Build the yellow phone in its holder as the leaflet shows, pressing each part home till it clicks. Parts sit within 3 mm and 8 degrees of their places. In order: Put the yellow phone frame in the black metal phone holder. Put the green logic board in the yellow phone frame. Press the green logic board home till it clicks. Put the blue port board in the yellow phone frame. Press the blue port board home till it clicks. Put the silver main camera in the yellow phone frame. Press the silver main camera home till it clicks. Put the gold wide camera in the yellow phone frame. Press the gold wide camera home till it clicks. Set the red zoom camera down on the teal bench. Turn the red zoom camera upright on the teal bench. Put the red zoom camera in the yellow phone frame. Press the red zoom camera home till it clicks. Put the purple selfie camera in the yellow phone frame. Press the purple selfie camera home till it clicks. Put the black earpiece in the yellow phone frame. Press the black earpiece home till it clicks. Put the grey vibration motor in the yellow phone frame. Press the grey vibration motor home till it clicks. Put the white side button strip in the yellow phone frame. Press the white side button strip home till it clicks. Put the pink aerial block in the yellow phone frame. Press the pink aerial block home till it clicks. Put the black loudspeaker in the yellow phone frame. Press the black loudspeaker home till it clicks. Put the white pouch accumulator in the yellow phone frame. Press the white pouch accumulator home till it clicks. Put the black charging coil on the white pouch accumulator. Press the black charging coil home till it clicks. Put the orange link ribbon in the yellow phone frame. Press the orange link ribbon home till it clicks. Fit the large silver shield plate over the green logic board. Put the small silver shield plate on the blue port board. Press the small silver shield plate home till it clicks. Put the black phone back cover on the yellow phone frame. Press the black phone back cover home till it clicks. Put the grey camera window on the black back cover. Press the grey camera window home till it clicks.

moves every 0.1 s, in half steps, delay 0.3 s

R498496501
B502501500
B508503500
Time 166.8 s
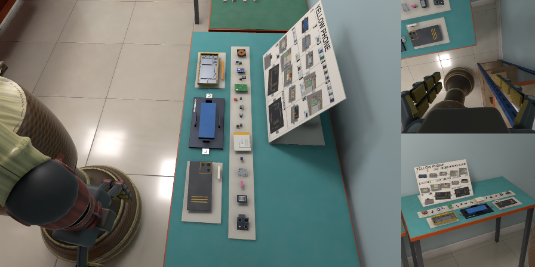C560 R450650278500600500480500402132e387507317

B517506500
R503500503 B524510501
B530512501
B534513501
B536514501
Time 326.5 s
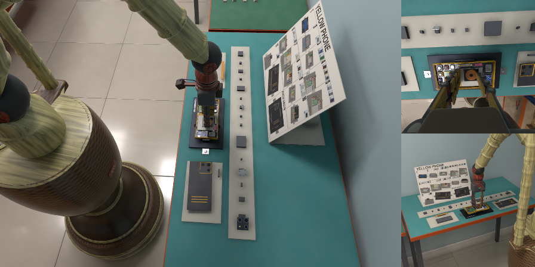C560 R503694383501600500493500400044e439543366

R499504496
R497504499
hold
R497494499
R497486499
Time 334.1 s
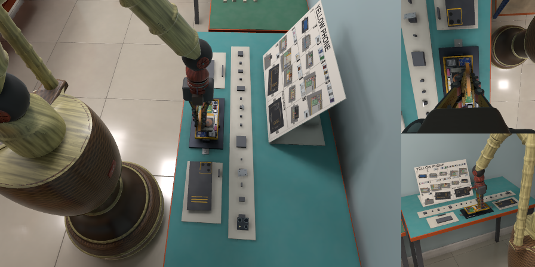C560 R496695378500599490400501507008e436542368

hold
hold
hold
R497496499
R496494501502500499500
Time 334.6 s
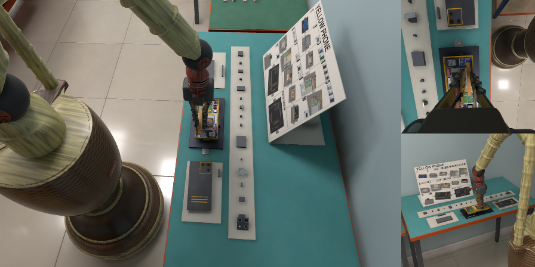C560 R496695378500599490400500507013e436542368

R484494510512500498500
R476496517520500497500
R482500510
R492504503506500500500
R498508501
R500508500
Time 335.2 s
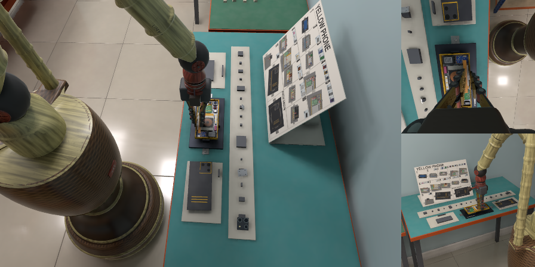C560 R493694380501600497400501507013e434540366

hold
hold
R496496499
R496486499
R497486499
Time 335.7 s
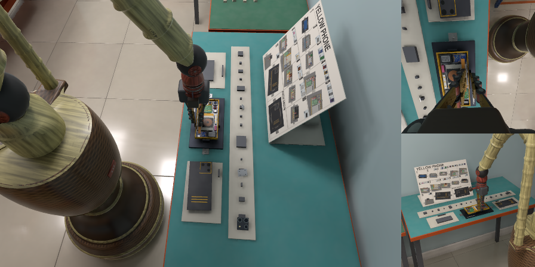C560 R493695380501600500400501507013e435541366

hold
hold
hold
R506484492502498499500
R516472478504498499526
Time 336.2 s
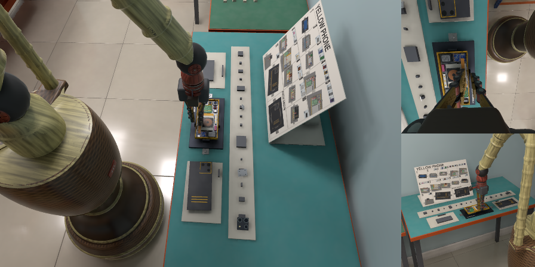C560 R492694380500600500400500507013e434540366

R536470450509496497500
R553478425516492497500
R563488411520490497500
R570494407521490495500
R567498406521490493500
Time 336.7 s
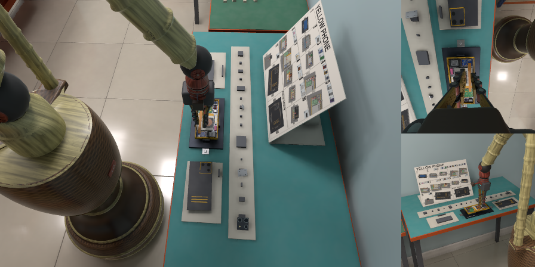C560 R498689373502600505400502504013e433538361

R567496406519488494500
R566498408519488494500
R564500413518490492500
R553506425516494492500
R541508440513494494500
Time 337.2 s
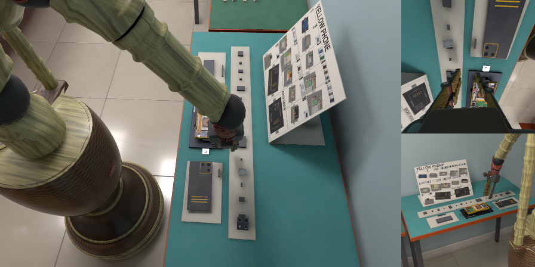C560 R519689346504596527400506493039e445547339

R525512462507496496500
R513514481
R504512492499500498500
R499506498
R498502501
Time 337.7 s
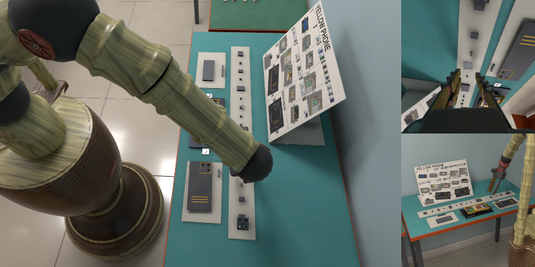C560 R529692332506593537401510489039e451555329

R498502501
hold
R497500499
hold
hold
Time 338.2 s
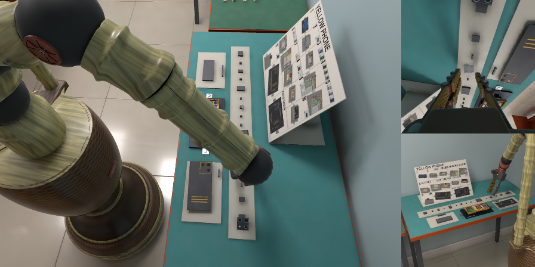C560 R530694332506593536401511489039e453557328

hold
hold
hold
R498496501
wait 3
R498504501502500499500
R498510501
R497512499503500501500
R497510499
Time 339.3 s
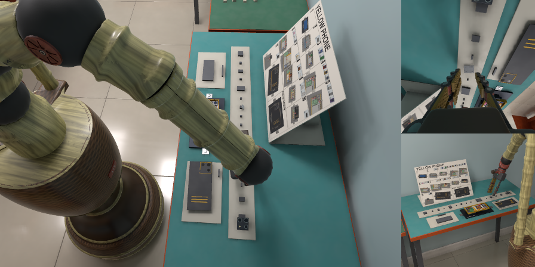C560 R530694332506593536401511489039e453558328

R497510499502500499500
R497508499502500499500
R497504499
R498504501
R498502501e517508494
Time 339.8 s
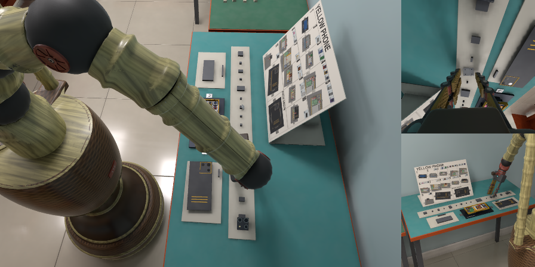C560 R530698332506592538401511490039e454560327

R498500501e513508494
R497498499
hold
hold
R498496501502500499485
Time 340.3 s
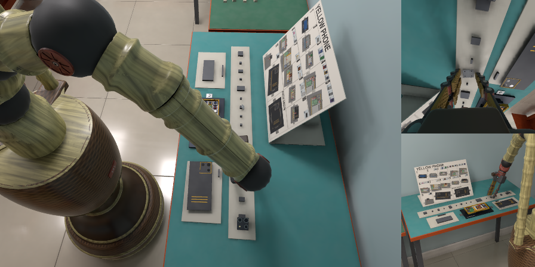C560 R530699332506592539401510490039e456561326

hold
hold
hold
hold
hold
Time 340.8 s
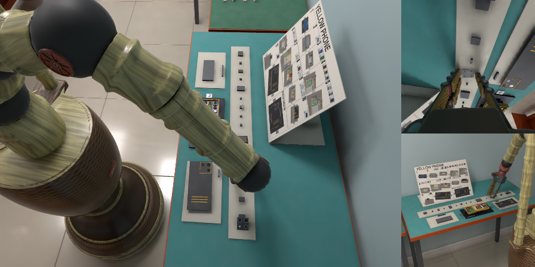C560 R530699332506592539401511490039e456561326

hold
hold
R497496499500500500493
R497496499500500500504
hold
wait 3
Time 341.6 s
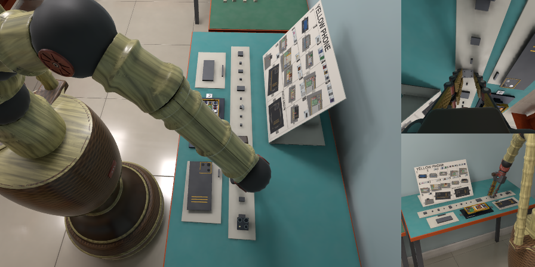C560 R530699332506592539401511490029e456561326

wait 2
R498480501
R496460506498500501500
R484446533494502500500
R469446565488506502500
R459464592484508501500
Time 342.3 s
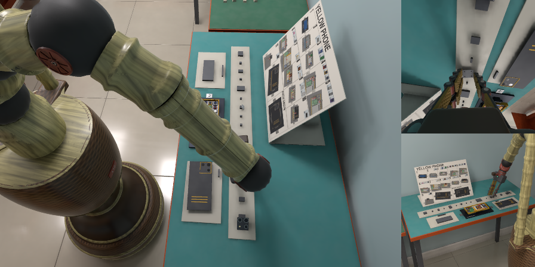C560 R530696332506592539401511490029e454558327

R457482605482508502500
R454496608482510502500
R454498608484510501500
R452498607484510501500
R451498605484510501500
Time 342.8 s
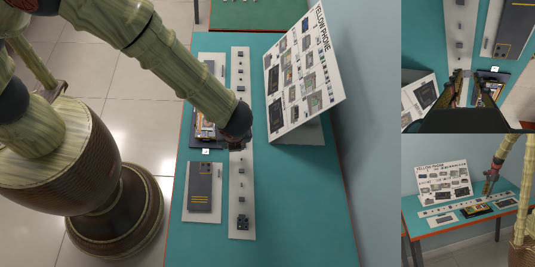C560 R521688353507596526401509495029e445547341

R453498604483510499500
R454500602485510499500
R462500587487508500500
R469504570492508501500
R479508545494506500500
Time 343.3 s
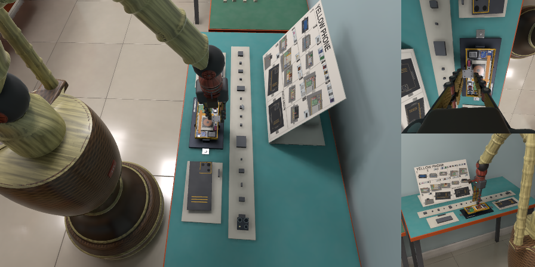C560 R508689382509599508400509503029e437540361

R487508525
R492506509
R496506501
R497504499
R497502499
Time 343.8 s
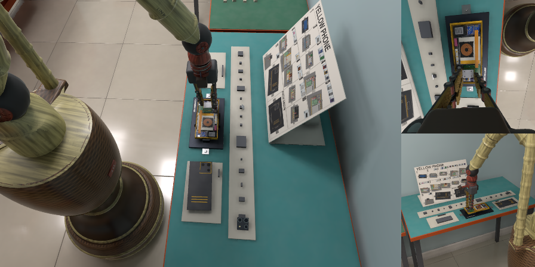C560 R502692397510600501401510507029e435540373

hold
hold
hold
R497502499503500501500
R497506499506500500500
R499506498508498499500
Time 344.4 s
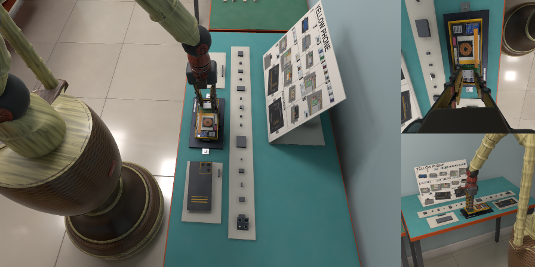C560 R502693397510600501401510507029e436541374

R497502499506498500500
R497502499
R497500499502500499515
R498498501502500499505
hold
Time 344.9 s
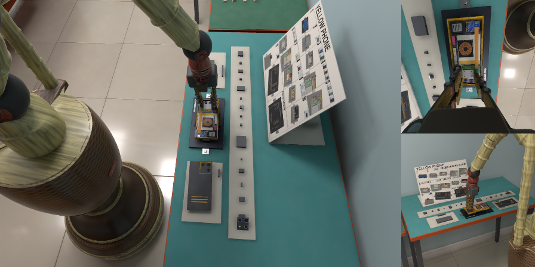C560 R502695397509599506401509507029e437542372

R497498499
hold
hold
hold
R497492499
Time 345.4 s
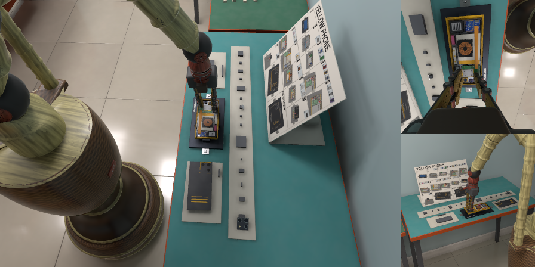C560 R502695397509599507401509507034e437542372

R503488497498500501500
R525490492492500509500
R544496485487502517500
R536502488490502514500
R513506494
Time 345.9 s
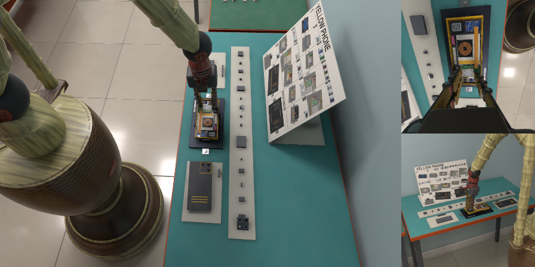C560 R503694397509599506401509507034e437542372

R495506497
R492510496
hold
R495508497
R495500497
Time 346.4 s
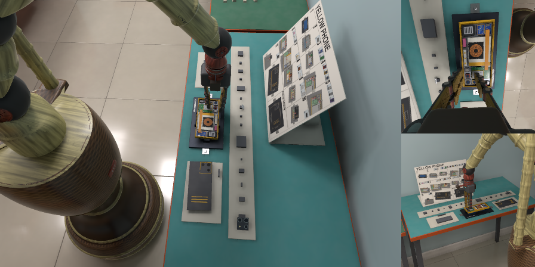C560 R509695395501600500400501507034e444546374

R493492498
R493490498
hold
R497496497
hold
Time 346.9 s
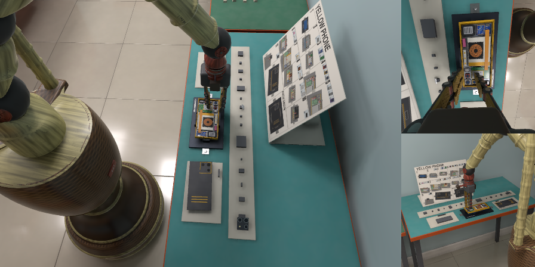C560 R509694395501600500400501507034e443546374

hold
hold
R503482501501490502500
R511470501500478506493
R526470502503456514500
